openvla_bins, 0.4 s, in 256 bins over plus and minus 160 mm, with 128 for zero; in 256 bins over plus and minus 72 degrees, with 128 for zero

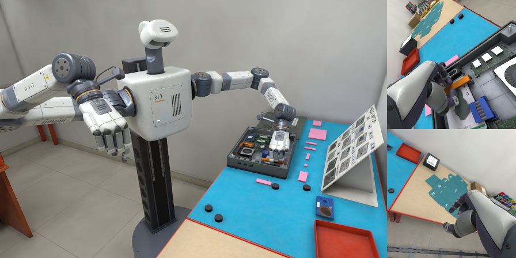R -180 60 596, 5 91 41, 73 25 -63, 15, tips 15 25 125, 15 68 125, 6 43 74, -10 41 66, -22 39 60. L 349 145 1070, 5 91 41, 43 -39 82, 4, tips 18 -33 107, 19 -59 108, 7 -45 63, -10 -43 56, -22 -42 51. Base. Camera 628, -5 -91 -41

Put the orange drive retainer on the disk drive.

128 128 128 128 128 128 40 128 128 128 128 128 128 128 128 128 128 128 128 128 128 128 127 119 125 128 128 128 21 128 135 130 127 121 131 128 128 128 128 128 128 128 128 128 128 128 128
